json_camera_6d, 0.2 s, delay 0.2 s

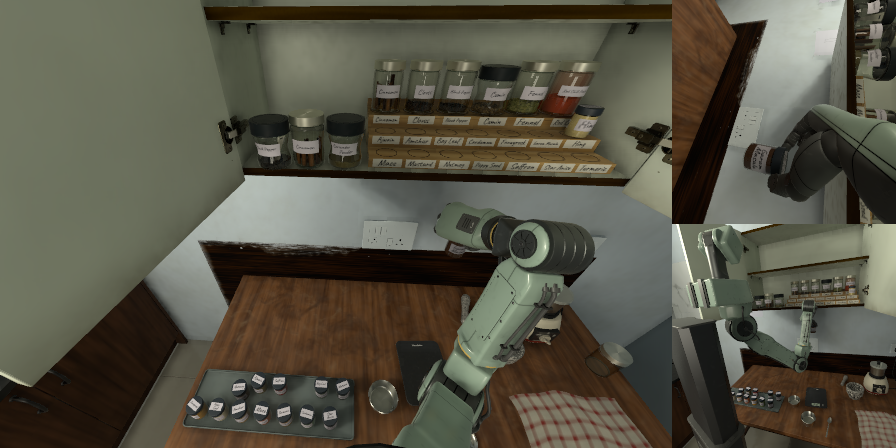R 302 25 602, 49 12 86, -77 -41 49, 26, tips 20 25 148, 20 84 150, 8 54 76, -14 51 68. Base. Head 24 38. Camera 1004, 0 -79 -62
{"arm": {"position": [0.302, 0.025, 0.602], "rotation": [-0.415, 0.903, 0.112, -0.768, -0.413, 0.490], "gripper": 0.026, "thumb": [0.020, 0.025, 0.148], "index": [0.020, 0.084, 0.150], "middle": [0.008, 0.054, 0.076], "ring": [-0.014, 0.051, 0.068]}, "base": [0.000, 0.000, 0.000], "head": [0.415, 0.664]}

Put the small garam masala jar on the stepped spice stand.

{"arm": {"position": [0.372, -0.031, 0.551], "rotation": [-0.408, 0.903, 0.132, -0.780, -0.420, 0.464], "gripper": 0.011, "thumb": [0.022, 0.050, 0.142], "index": [0.024, 0.060, 0.143], "middle": [0.008, 0.053, 0.076], "ring": [-0.014, 0.051, 0.068]}, "base": [0.000, 0.000, 0.000], "head": [0.415, 0.664]}
